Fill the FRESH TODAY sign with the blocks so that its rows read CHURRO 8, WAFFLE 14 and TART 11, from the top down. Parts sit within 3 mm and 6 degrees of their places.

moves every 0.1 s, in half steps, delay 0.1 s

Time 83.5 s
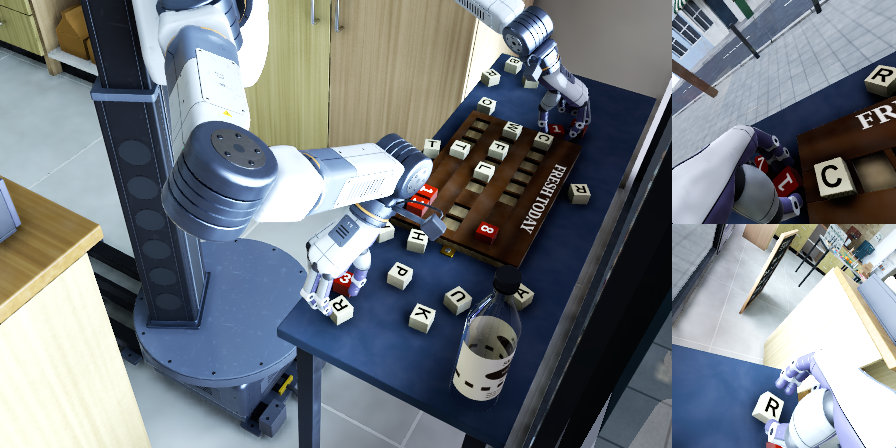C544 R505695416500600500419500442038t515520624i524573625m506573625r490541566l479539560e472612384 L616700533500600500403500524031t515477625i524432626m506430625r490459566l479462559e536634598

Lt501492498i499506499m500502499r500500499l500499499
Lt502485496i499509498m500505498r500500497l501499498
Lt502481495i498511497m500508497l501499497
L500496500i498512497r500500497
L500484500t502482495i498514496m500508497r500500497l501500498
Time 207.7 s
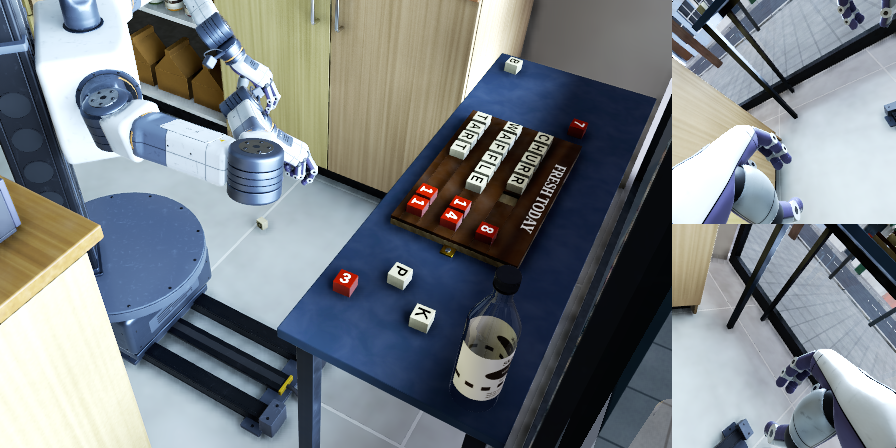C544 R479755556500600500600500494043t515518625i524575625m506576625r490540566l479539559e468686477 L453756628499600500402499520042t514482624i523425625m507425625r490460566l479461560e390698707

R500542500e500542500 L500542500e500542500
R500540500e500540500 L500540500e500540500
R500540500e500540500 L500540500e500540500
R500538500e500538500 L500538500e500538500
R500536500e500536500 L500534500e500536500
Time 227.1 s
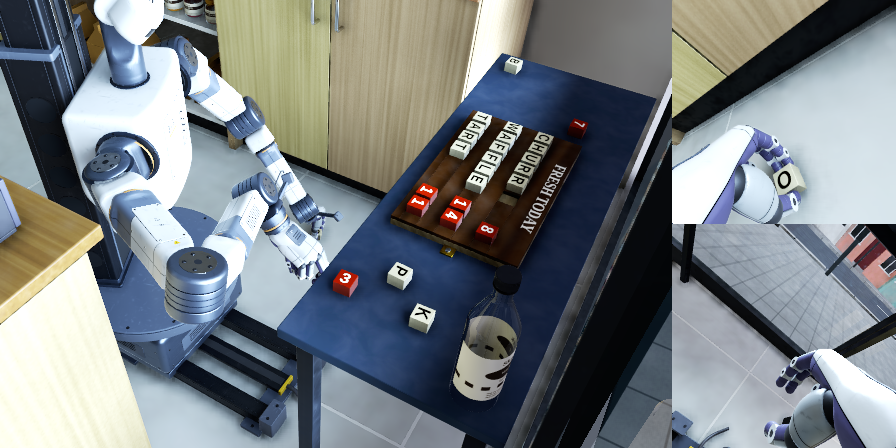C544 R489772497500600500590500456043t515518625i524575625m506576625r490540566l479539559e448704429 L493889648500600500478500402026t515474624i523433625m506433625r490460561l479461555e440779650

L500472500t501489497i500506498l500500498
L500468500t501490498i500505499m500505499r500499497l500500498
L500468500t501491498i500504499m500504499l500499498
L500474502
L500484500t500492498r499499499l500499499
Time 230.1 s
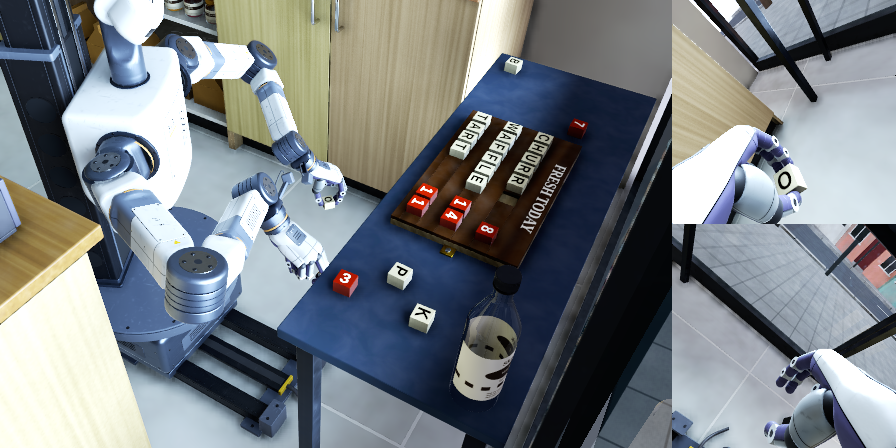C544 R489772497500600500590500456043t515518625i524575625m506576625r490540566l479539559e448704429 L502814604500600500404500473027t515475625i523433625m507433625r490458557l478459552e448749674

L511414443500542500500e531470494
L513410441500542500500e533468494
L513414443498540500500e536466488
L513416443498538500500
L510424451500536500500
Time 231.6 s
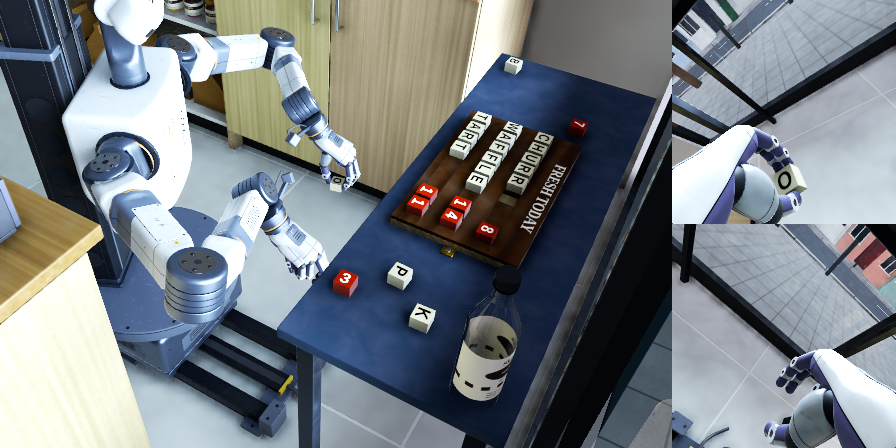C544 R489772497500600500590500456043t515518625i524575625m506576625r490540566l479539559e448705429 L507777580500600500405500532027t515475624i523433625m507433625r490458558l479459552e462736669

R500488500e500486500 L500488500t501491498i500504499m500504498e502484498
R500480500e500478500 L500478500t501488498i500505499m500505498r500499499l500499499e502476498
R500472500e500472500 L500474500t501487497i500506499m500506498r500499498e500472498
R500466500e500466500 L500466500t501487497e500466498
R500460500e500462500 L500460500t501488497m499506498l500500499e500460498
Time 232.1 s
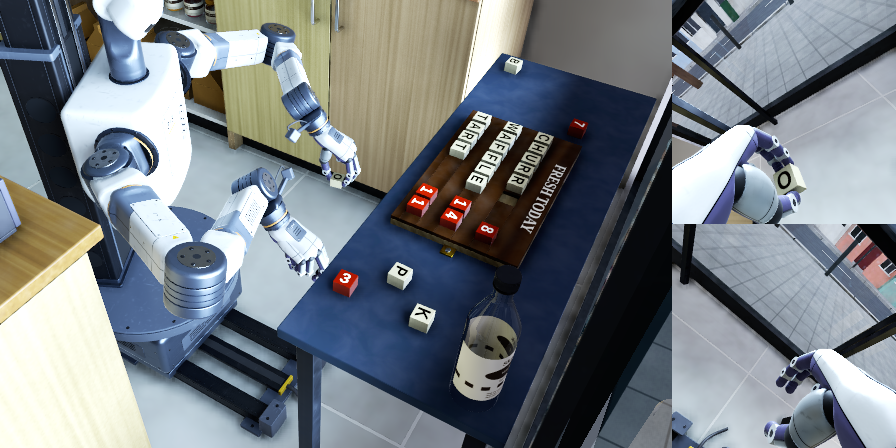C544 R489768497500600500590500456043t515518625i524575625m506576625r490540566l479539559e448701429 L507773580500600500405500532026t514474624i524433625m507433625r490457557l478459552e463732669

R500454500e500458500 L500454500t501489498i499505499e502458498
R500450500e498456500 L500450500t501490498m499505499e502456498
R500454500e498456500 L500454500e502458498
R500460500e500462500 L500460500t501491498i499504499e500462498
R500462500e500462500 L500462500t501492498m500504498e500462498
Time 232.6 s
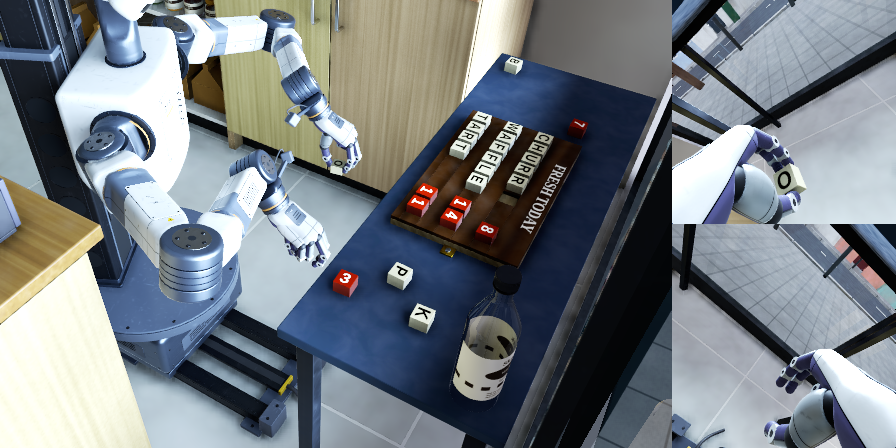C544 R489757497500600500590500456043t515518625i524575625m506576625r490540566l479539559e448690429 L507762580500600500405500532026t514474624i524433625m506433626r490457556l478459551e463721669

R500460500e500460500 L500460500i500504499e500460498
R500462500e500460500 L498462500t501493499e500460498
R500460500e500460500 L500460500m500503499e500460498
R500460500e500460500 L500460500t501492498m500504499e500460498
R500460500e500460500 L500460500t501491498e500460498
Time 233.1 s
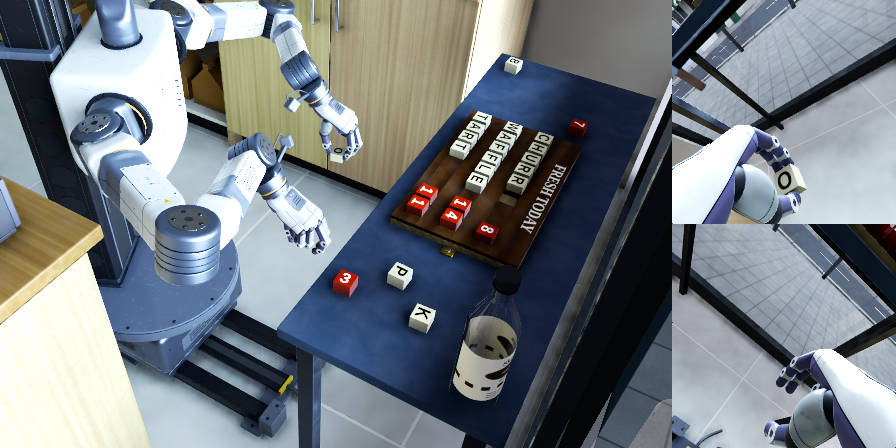C544 R489747497500600500590500456043t515518625i524575625m506576625r490540566l479539559e448680429 L507752580500600500405500532027t515475624i524433625m506433625r490457556l478459551e463711669

R500462500e500460500 L500462500t501492498e500460498
R500460500e500460500 L500460500e500458498
R500456500e500458500 L500456500e500456498
R500456500e500456500 L500456500e500456498
R500456500e500454500 L500456500e500456498
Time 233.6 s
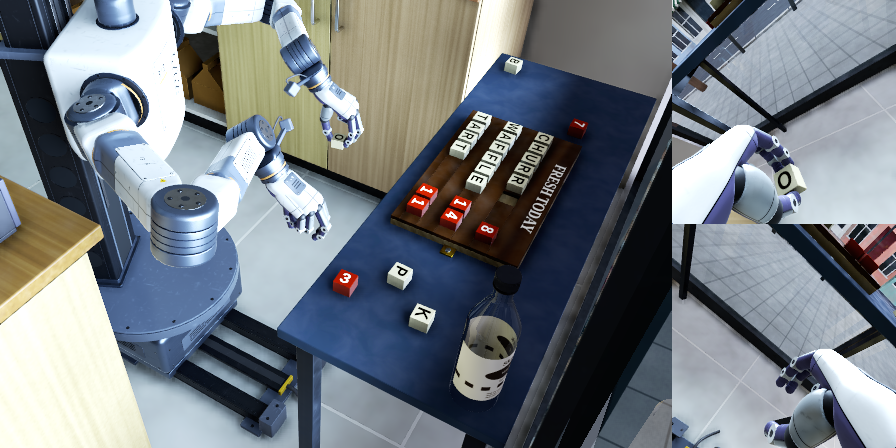C544 R489736497500600500590500456043t515518625i524575625m506576625r490540566l479539559e448670429 L507742580500600500405500532027t515475624i524433625m506433625r490457556l478459551e463701669

R500454500e500454500 L500454500e502454498
R500458500e500458500 L500458500e500458498
R500460500e500458500 L500460500e500458500
R500460500e500460500 L500460500e500460500
R500460500e500460500 L500460500e500460500
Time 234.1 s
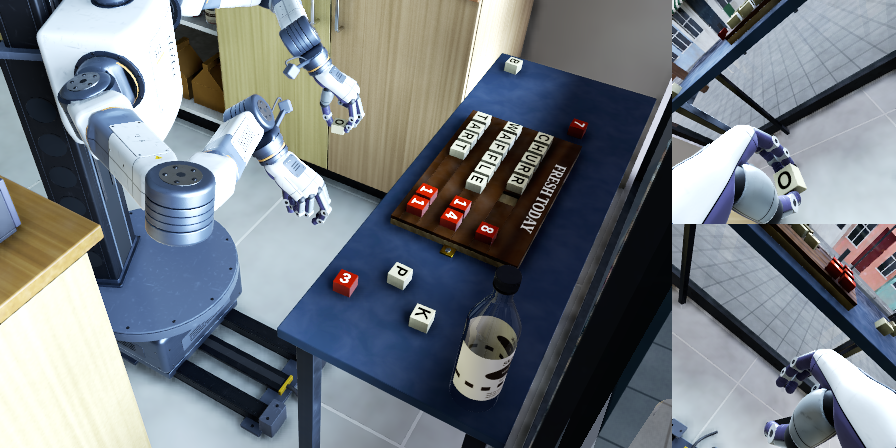C544 R489726497500600500590500456043t515518625i524575625m506576625r490540566l479539559e448659429 L507731580500600500405500532027t515475624i524433625m506433625r490457556l478459551e463690669

R500460500e500460500 L500460500t501491498i499504499r499500499e500460498
R500460500e500458500 L500458500e500458498
R500456500e500458500 L500456500e500456498
R500454500e500456500 L500454500e500454500
R500454500e500456500 L500456500e500456500
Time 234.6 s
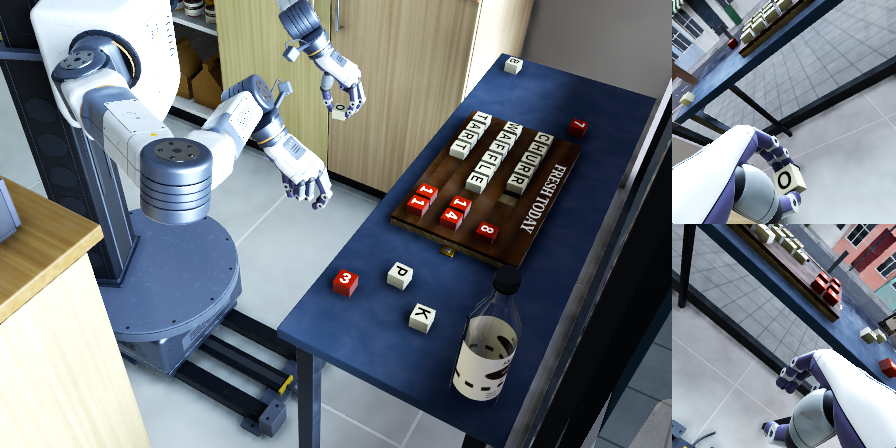C544 R489715497500600500590500456043t515518625i524575625m506576625r490540566l479539559e448649429 L507721580500600500405500532026t515474624i523433625m506433625r490457556l478459551e463680669

R500456500e500456500 L500456500e500456500
R500458500e502456500 L500458500e500458500
R500456500e500456500 L500456500t502491498e500456500
R500458500e500456500 L500456500e500456500
R500456500e500456500 L500456500e500456500
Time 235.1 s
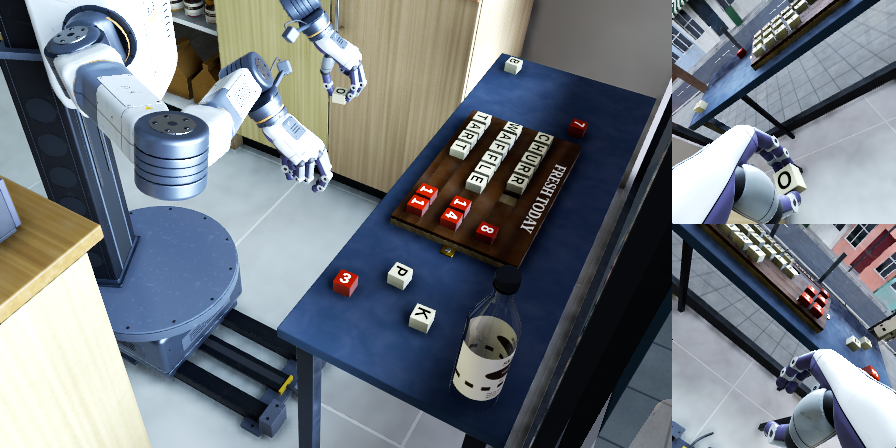C544 R489704497500600500590500456043t515518625i524575625m506576625r490540566l479539559e448638429 L507710580500600500405500532026t515474624i523433625m506433625r490457556l478459551e463669669

R500456500e500456500 L500456500t501491498i499505499e500456500
R500456500e502456500 L500458500e500456500
R500456500e500456500 L500456500e500456498
R500454500e500454500 L500454500e500454498
R500454500e500454500 L500452500e502454500
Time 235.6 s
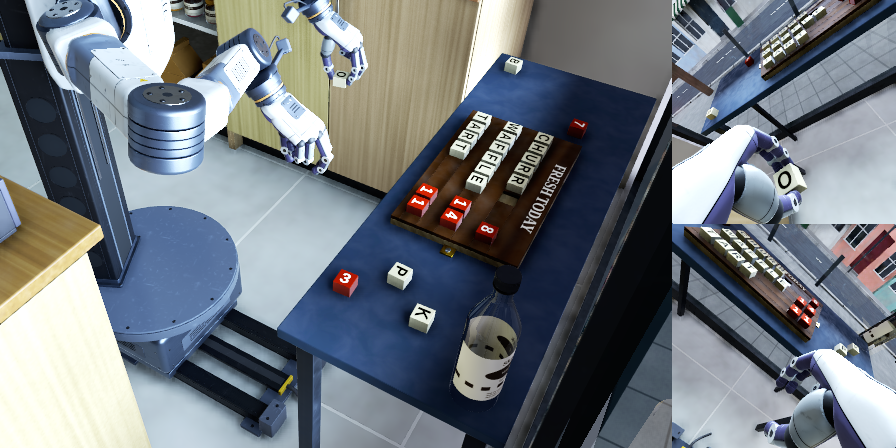C544 R489693497500600500590500456043t515518625i524575625m506576625r490540566l479539559e448627429 L507699580500600500405500532026t516474624i523433625m506433625r490457556l478459551e463658669

R500462500e500460500 L500460500e500460500
R500460500e500460500 L500460500e500460500
R500458500e500458500 L500458500e500458498
R500458500e500458500 L500458500t500491498e500458500
R500460500e502460500 L498460500e500460500
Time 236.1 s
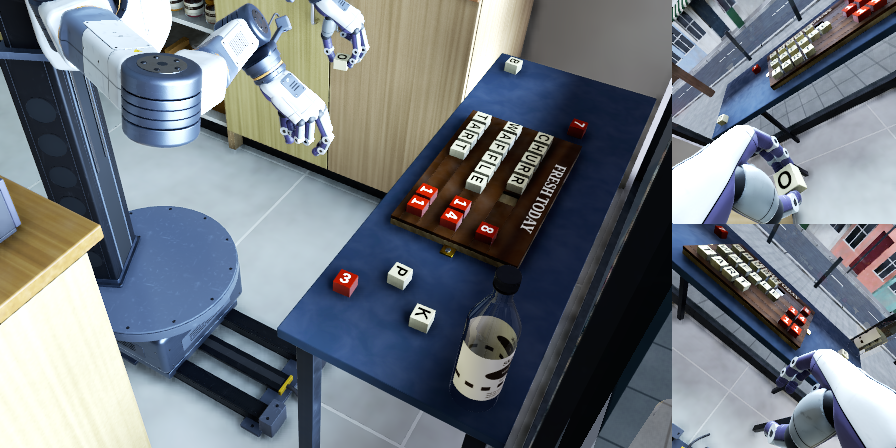C544 R489682497500600500590500456043t515518625i524575625m506576625r490540566l479539559e448616429 L507688580500600500405500532026t516474624i523433625m506433625r490457556l478459551e463647669

R500462500e502460500 L500462500e500460500
R500466500e502462500 L500466500e500460500
R500472500e502466500 L500474500e498466500
R500478500e502476500 L500480500e498474500
R500486500e502484502 L500486500
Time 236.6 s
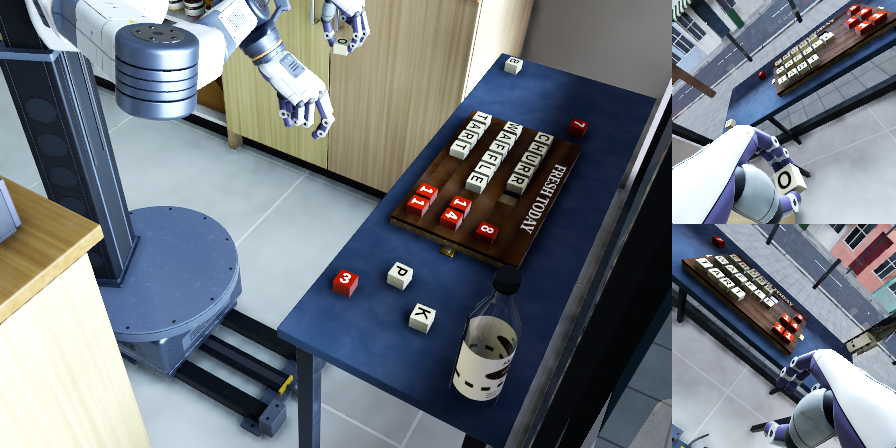C544 R489674497500600500590500456043t515518625i524575625m506576625r490540566l479539559e448606429 L507679580500600500405500532026t515474624i523433625m506433625r490457556l478459551e463637669

hold
hold
hold
B502499499
R500498500 B510495494
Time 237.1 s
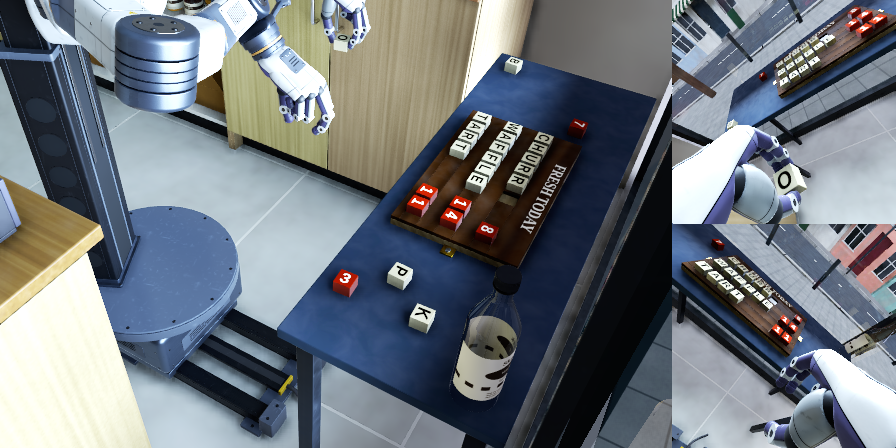C544 R489672497500600500590500456043t515518625i524575625m506576625r490540566l479539559e448605429 L507678580500600500405500532026t515474624i523433625m506433625r490457556l478459551e463635669

B523489486
B536482478
Lt499492499i500505499 B547477471
B555475467
B559475465
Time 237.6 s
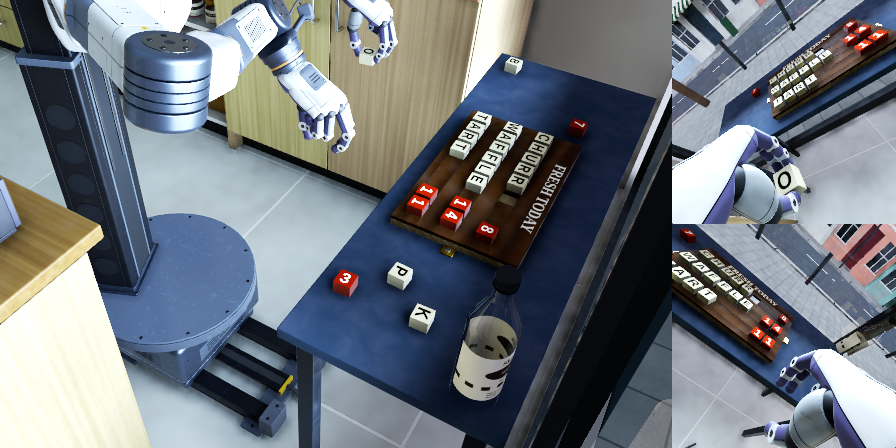C544 R500672481500600500587500450043t515518625i524575625m506576625r490540566l479539559e454604418 L523677562500600500408500538027t514475624i523433625m506433625r490457556l478459551e481635657

Lt501492498i500504499m500503499 B560476464
Lt501494498i500503499 B557478466
Lt501495499i500502499m500502500r500500501l501500501 B552482470
Lr500500502l501500502 B543487475
Lt501491498i499504499m500504499 B531491482
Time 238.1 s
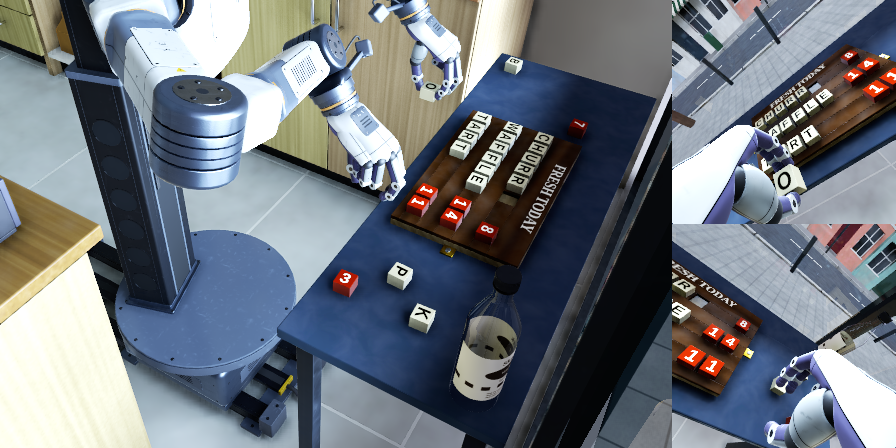C544 R519672454500600500580500440043t515518625i524575625m506576625r490540566l479539559e465604396 L551678532500600500413500549027t514475624i524433625m507433626r490457556l478459551e521635630

Lt502490498r501500500l501500500 B516495490
Li499505499m500505498r500500499l500500499
hold
hold
hold
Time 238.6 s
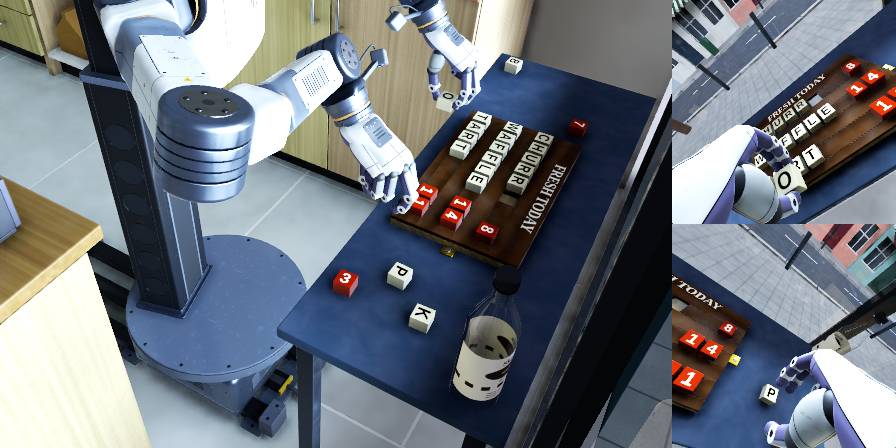C544 R521672449500600500579500438043t515518625i524575625m506576625r490540566l479539559e468604391 L556677526500600500414500551026t515475624i523433625m507433625r490457557l478459552e532635622

hold
hold
hold
hold
L505502495
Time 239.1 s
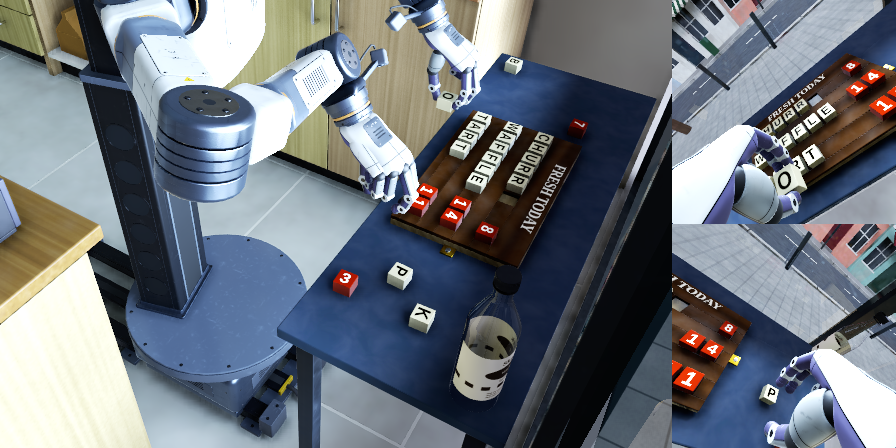C544 R522672449500600500579500438043t515518625i524575625m506576625r490540566l479539559e468604391 L557677526500600500414500551026t515475624i523433625m507433625r490457557l478459552e532635623

L510504483498500500500
L518508468
L526512455496500500500
L534516440494500497500
L541518431494500497500
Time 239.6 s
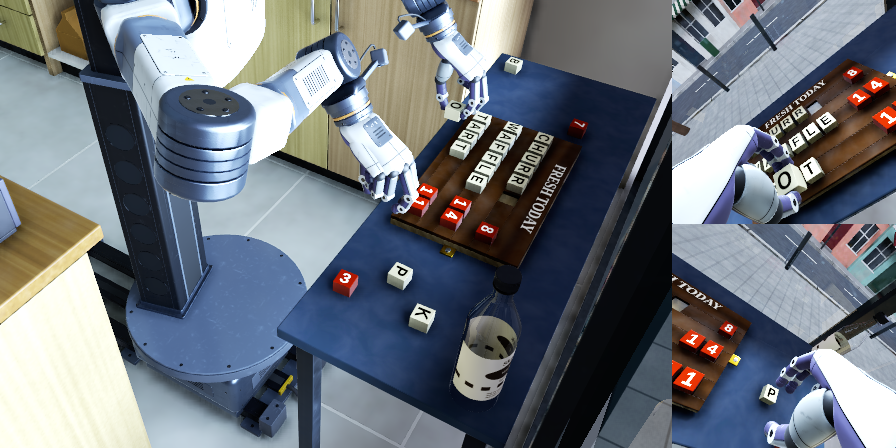C544 R522672449500600500579500438043t515518625i524575625m506576625r490540566l479539559e468604391 L561679519500600498414501551026t515475624i523433625m507433625r490457557l478459552e535637617

L544520423494500497500
L546520423494498497500
L544520421492498497500e521514430
L544520423492500497500
L546518423492500497500
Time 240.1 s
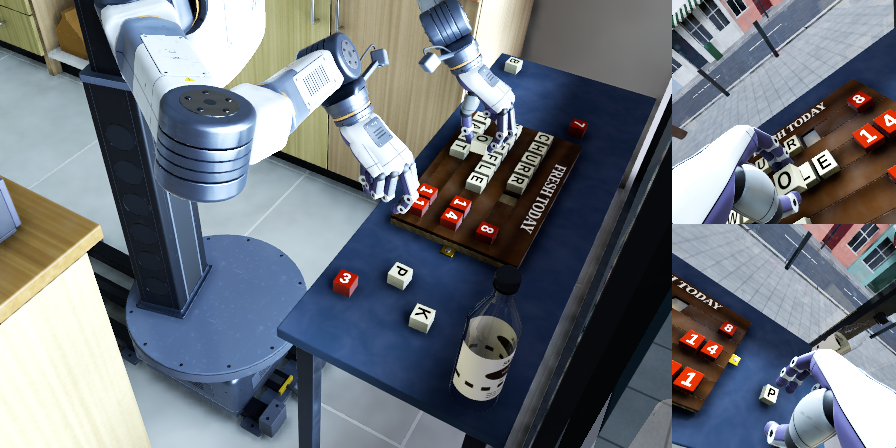C544 R522672449500600500579500438043t515518625i524575625m506576625r490540566l479539559e468604391 L571684499502600493414505551026t515475624i523433625m507433625r490457557l478459552e540642601

L544520425492500497500
L539518432
L531514445494498497500
L523508461
L515506476
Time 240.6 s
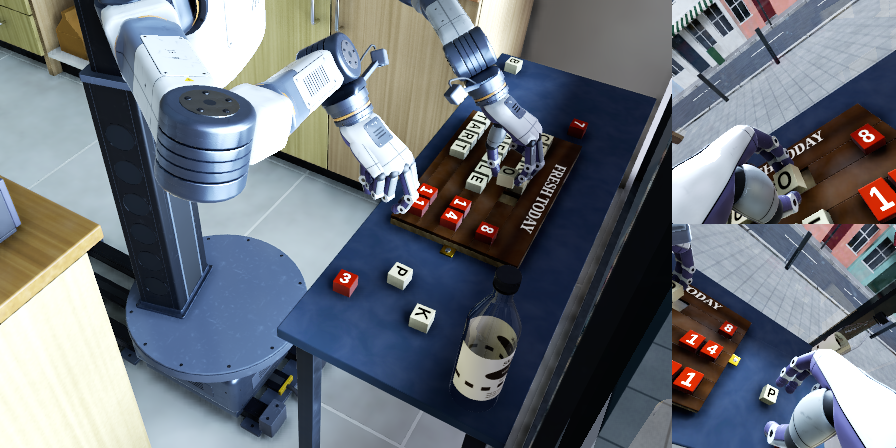C544 R522672449500600500579500438043t515518625i524575625m506576625r490540566l479539559e468604391 L581689483503599488414509550026t515475624i523433625m507433625r490457557l478459552e542645584

L507502489
hold
hold
hold
L500502500
L500508500
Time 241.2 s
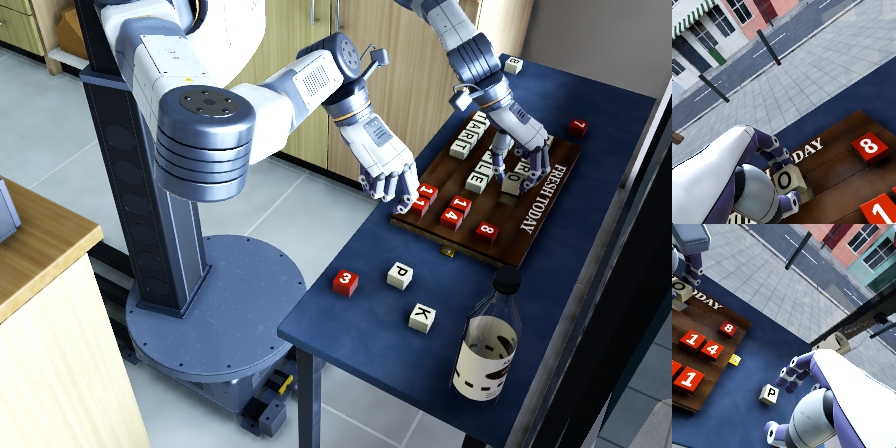C544 R522672449500600500579500438043t515518625i524575625m506576625r490540566l479539559e468604391 L582689480504599487414510550026t515475624i523433625m507433625r490457557l478459552e542646581

L502512500498502500500
L500512502
L502512502
L500512500
L500514500
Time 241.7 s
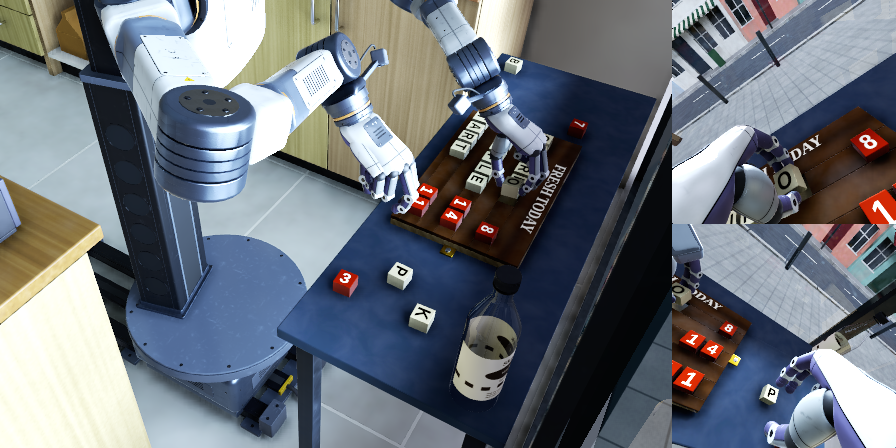C544 R522672449500600500579500438043t515518625i524575625m506576625r490540566l479539559e468604391 L582692481504599486414510550026t515475624i523433625m507433625r490457557l478459552e542647582

L500514500
L500512500
L500512500
L500510502
L499506506
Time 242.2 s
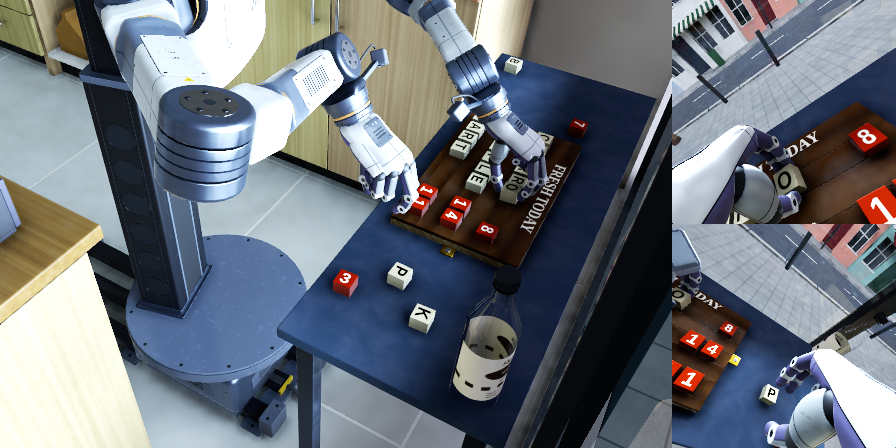C544 R522672449500600500579500438043t515518625i524575625m506576625r490540566l479539559e468604391 L582695480504599486414510550026t515475624i523433625m507433625r490457557l478459552e541649581

L499502508504500500500e503492504
L500504502512500503500e508484485
L500506496518500504500
L501510492520500504500
L501510494516500504500
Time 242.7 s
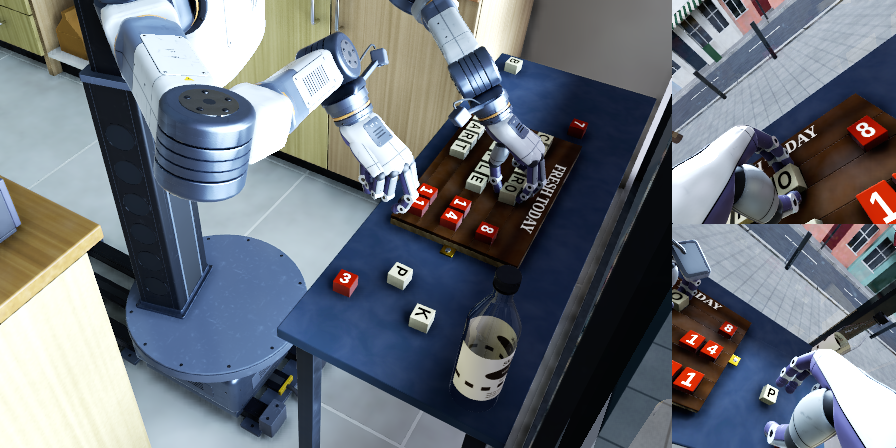C544 R522672449500600500579500438043t515518625i524575625m506576625r490540566l479539559e468604391 L582696481502600494414504551026t515474624i523433625m507433625r490457557l478459552e542647579

L502506496
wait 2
Lt500492498m499504499r500499499
Lt500496499i500502499m500502499r500500499
Lt501500500i500499500m500499500r500501500
Lt500502500i500497500m500497500
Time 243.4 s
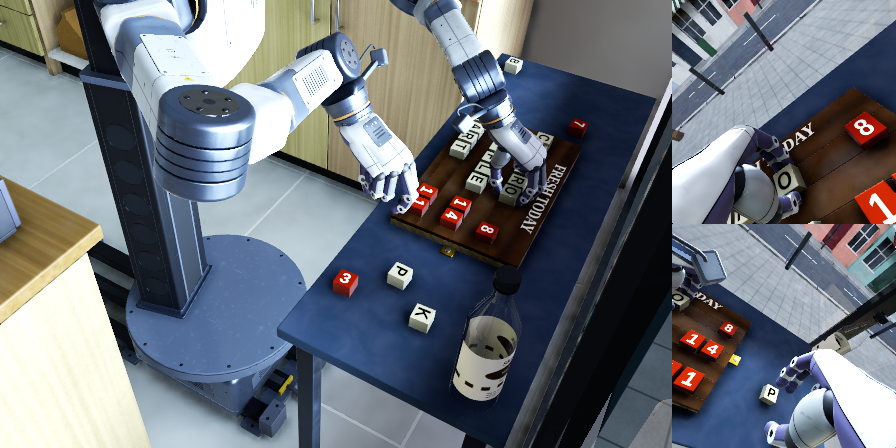C544 R522672449500600500579500438043t515518625i524575625m506576625r490540566l479539559e468604391 L582697481500600500414500551027t515475624i523433625m506433625r490457556l478459551e543646575

Lt500504500i500496500m500496500
Lt500507500i500493500m500492500r500500502l500501501
Lt500508500r500500504l501503503
Lt500508500m500494500r500501503l501502505
Lr500501506l500500504
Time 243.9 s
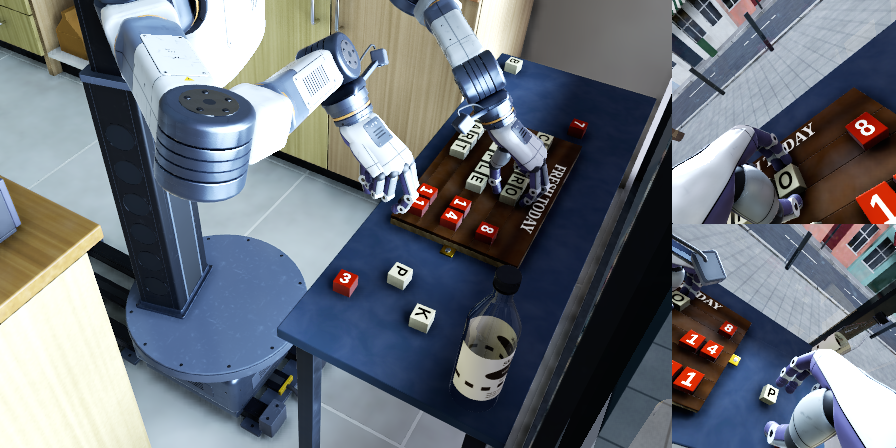C544 R522672449500600500579500438043t515518625i524575625m506576625r490540566l479539559e468604391 L583697481500600500414501551039t515480624i523426625m507426625r490458559l478460553e543646575

L498496500t500504500l500500503
L500486500t500503501r500501504
L500470500t500496500i500501500m500501500l501500503
L498456504t500490500i500503500m499504500r500500499l501500501
L490450515t500499500i500499500m499500500r500500501l500500502
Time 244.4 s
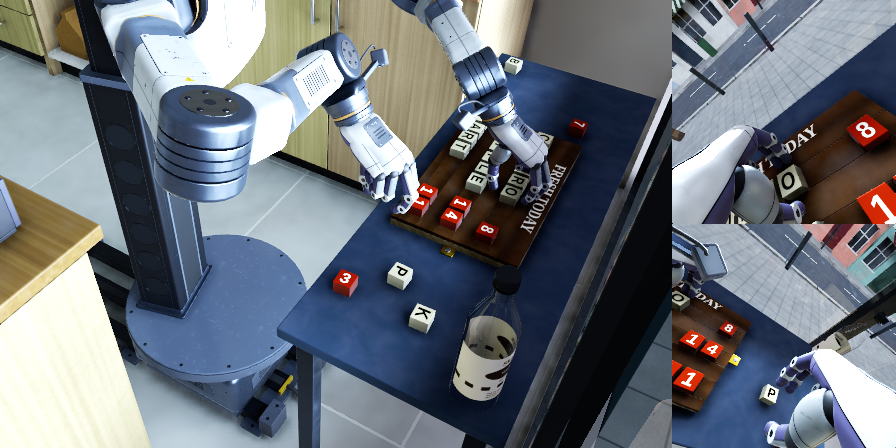C544 R522672449500600500579500438043t515518625i524575625m506576625r490540566l479539559e468604391 L582694481500600500414500551046t515485624i523425625m507423625r490460565l478461558e543645575

L480454530t500495500i500502500m500503500r500500501l501500500
L466462548t500502500i500498500m500499500l500500501e503482555
L455470567
L448474580
L443474586
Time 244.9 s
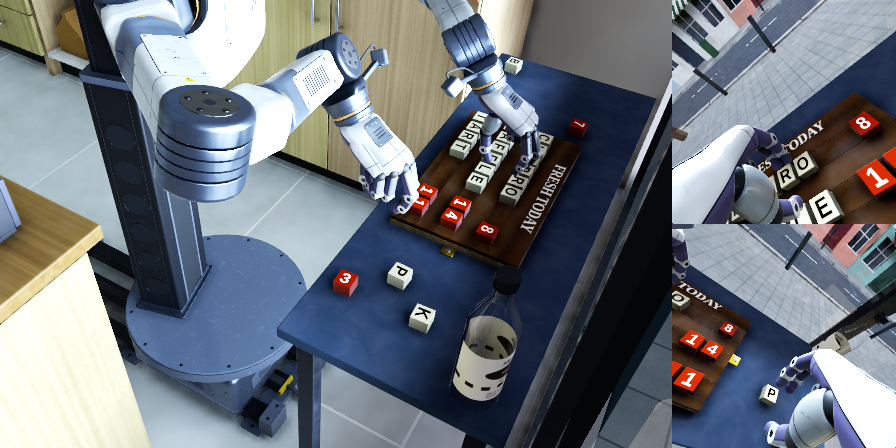C544 R522672449500600500579500438043t515518625i524575625m506576625r490540566l479539559e468604391 L576684490501600499414501551040t515480624i523425625m506425625r490460566l479461560e544640586

L441474585
L441474585
L443474586e475480586
L443474586
L446478578
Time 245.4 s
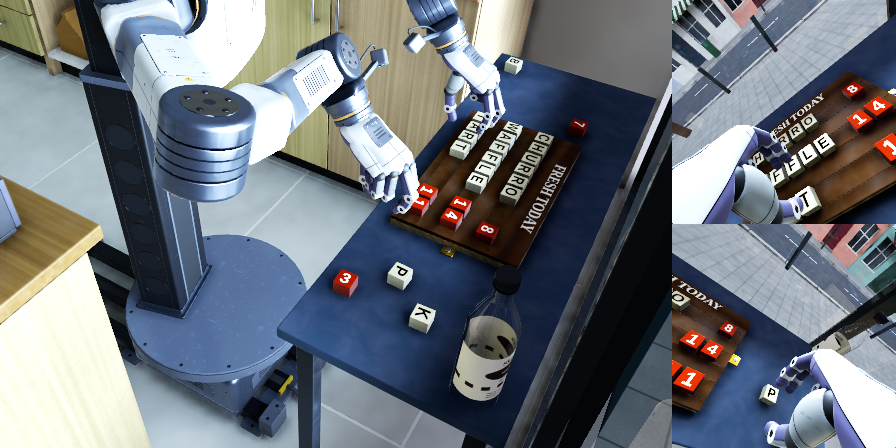C544 R522672449500600500579500438043t515518625i524575625m506576625r490540566l479539559e468604391 L562677511501600499414501551042t515481624i523424625m506424625r490460566l478461560e539638608

L453480569
L465484552
L478490533
L488496515
L498500504
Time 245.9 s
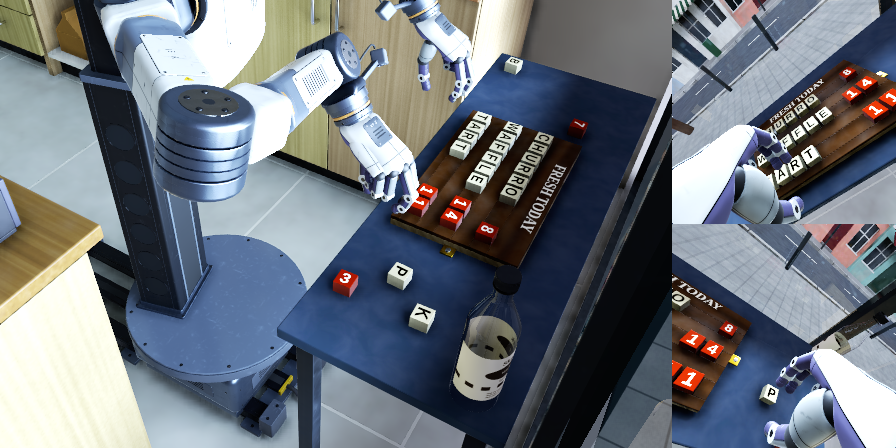C544 R522672449500600500579500438043t515518625i524575625m506576625r490540566l479539559e468604391 L552673527501600499414501551042t515481624i523424625m506424625r490460566l478461560e532634623

hold
hold
hold
hold
L500500500
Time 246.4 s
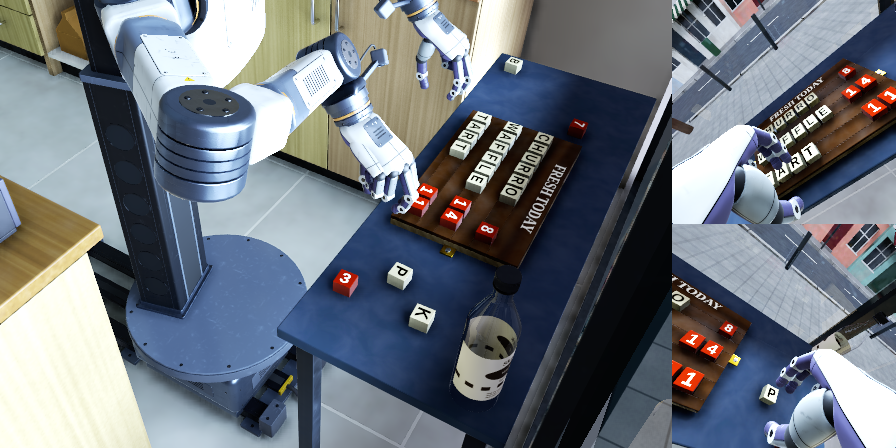C544 R522672449500600500579500438043t515518625i524575625m506576625r490540566l479539559e468604391 L552673527501600499414501551042t515481624i523424625m506424625r490460566l478461560e532634624

hold
hold
hold
hold
hold
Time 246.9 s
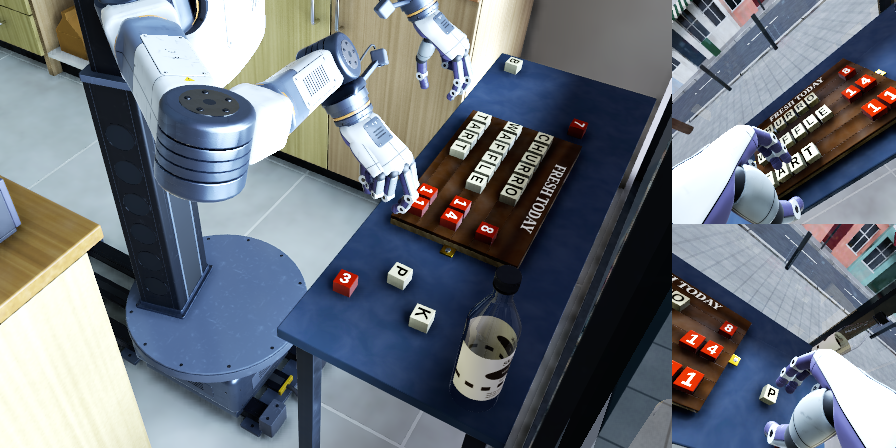C544 R522672449500600500579500438043t515518625i524575625m506576625r490540566l479539559e468604391 L552672527500600499414501551042t515481624i523424625m506424625r490460566l478461560e532634624

done
